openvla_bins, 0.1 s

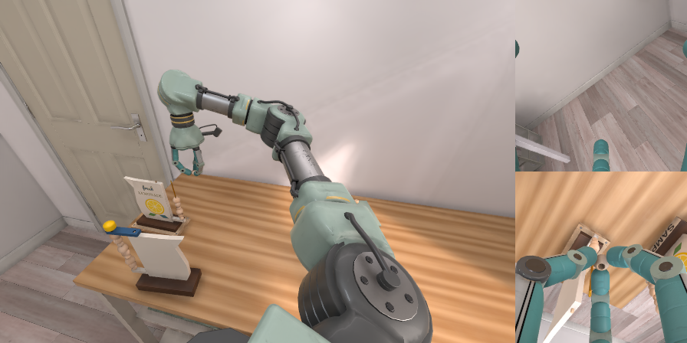R -202 -4 618, 0 84 55, -17 54 -82, 12, tips 0 -13 147, 12 7 146, -13 7 146. L -567 275 -173, -83 -7 56, 51 -50 70, 142, tips 0 82 147, 71 -41 147, -71 -41 147. Base. Head -56 33. Camera 1372, 0 -84 -54

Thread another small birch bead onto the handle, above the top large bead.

115 129 126 128 121 124 0 128 128 128 128 128 128 128 128 128 128 128 128 128 128 128 255 128 128 128 128 128 128 128 128 128 128 128 128 128 128
